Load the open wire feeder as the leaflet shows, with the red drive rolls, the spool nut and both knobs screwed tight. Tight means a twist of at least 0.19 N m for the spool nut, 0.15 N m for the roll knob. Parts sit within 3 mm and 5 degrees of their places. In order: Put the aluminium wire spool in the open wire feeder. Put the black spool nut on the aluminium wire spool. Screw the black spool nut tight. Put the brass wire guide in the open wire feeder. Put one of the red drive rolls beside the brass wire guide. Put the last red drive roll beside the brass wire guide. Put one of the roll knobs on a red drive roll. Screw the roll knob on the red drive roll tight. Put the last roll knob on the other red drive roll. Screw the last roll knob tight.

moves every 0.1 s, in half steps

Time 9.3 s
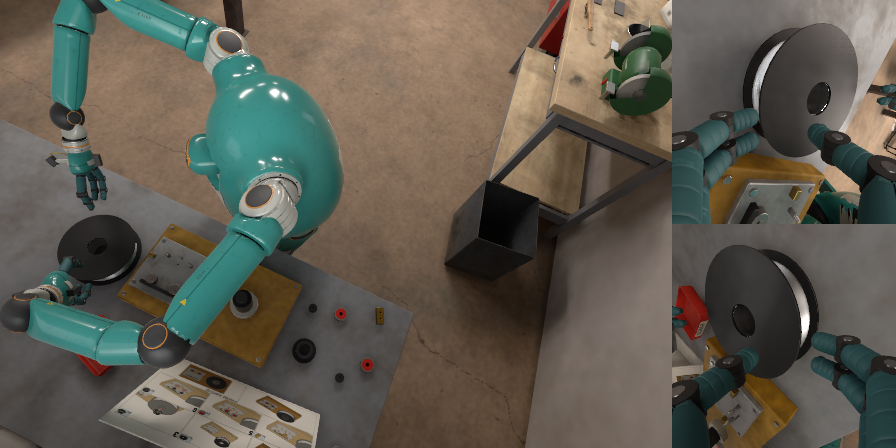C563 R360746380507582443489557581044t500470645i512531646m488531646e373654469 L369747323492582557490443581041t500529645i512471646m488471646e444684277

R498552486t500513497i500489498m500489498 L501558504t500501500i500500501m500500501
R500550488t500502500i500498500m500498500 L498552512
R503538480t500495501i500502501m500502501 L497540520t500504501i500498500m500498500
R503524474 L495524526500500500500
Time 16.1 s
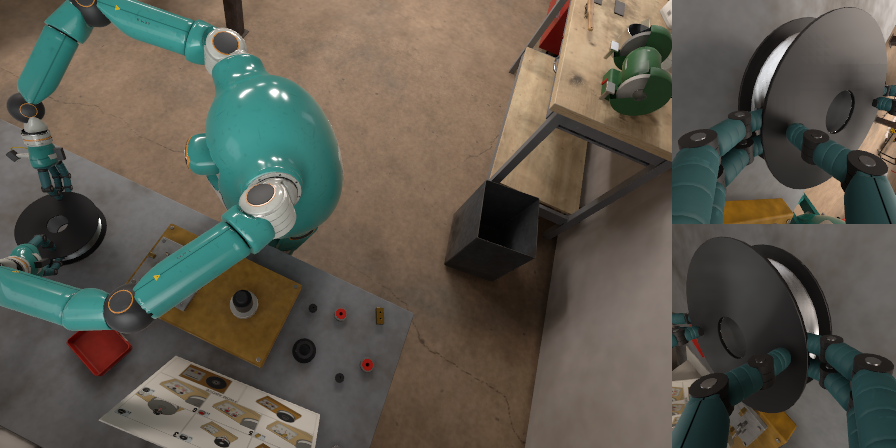C563 R339740382509581442487558580005t500497641i512519647m488519647e371663471 L348743339490582557487442581009t500511643i512484647m488485647e426685292

R495430552504494501500 L507424554500494500500t500496498i500515494m500515493e496456497
R495430552504494501500 L506426556500494500500t500495498i500516494e495456503
R495430550504494501500 L506426556500494500500i500516493m500516493e495458507
R495432550504494501500t500510496i500477489m500477490 L507430554498496500500t500495498i500517493e492460511
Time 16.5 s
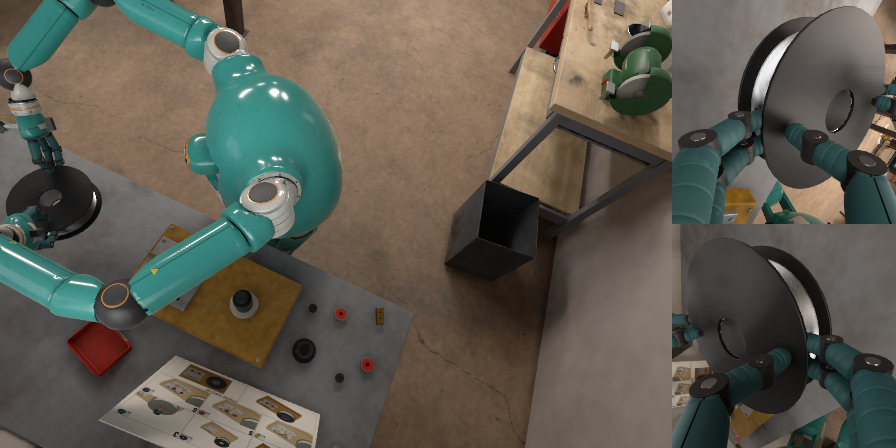C563 R338725393511581442484559579005t500497641i512519647m488519647e375656481 L349728351488582557483442580008t500510643i512484647m488485647e426676292

R496442544504494501500 L506440548498496500500t500494497i500518492m500517492e492464511
R494450535504494501500 L505448540500494500500t500493497i500519492m500518492e494468509
R494458525504494501500 L505456531500494500500m500519491e497474508
R497468518504494501500 L506466523500494500500t500492497i500520491e497478506
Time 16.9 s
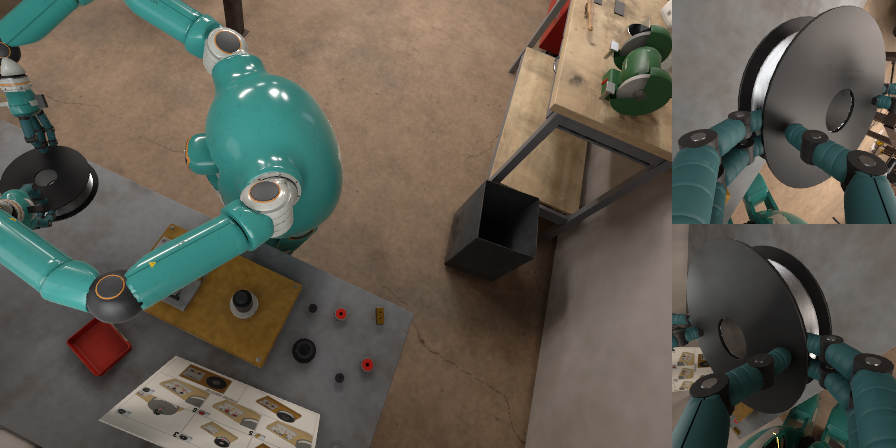C563 R337716401515581443480559578005t500497642i512519647m488519647e378653487 L350718360485582556480442579008t500509643i512484647m488486647e425670294

R498480510506496501500t500508496i500476488m500476489 L505478515i500521491m500520491e499486504
Lt500491496m500521490e499490504
L502490500498500500500i500522490
Lt500490495i500523489m500522489
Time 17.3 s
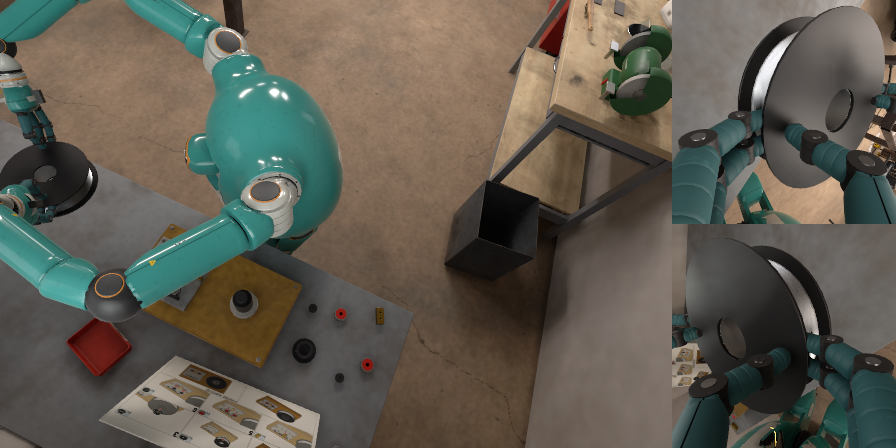C563 R336715402516581444479559578005t500497641i512519647m488519647e378652487 L350717361485581556478442578008t500509643i512484647m488486647e425668294

Lt500489495
Rt500508498 Li500524489m500523488 B498501503
B491505512
R505494497504500503500 B480510524
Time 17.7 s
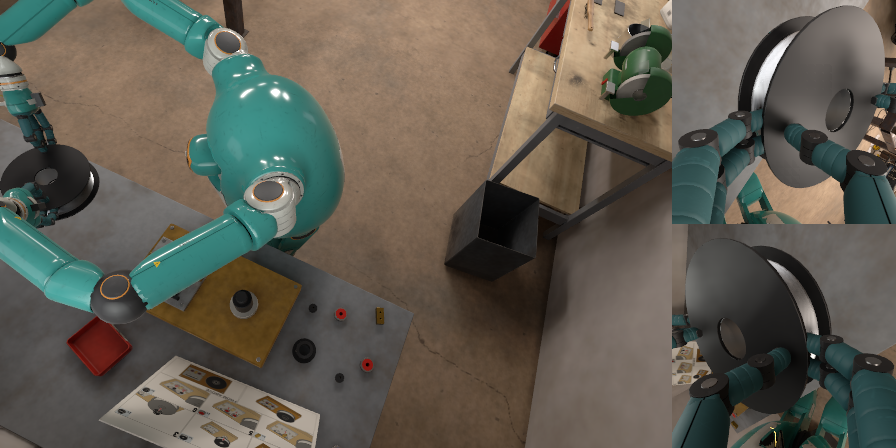C563 R338715399518581444477559577005t500497642i512519647m488519647e379652485 L353717358484582555476442578007t500509643i512484647m488486647e429668293

B470515537
B461519548
Rt500506498i500475488m500476488 B454522557
B448524564
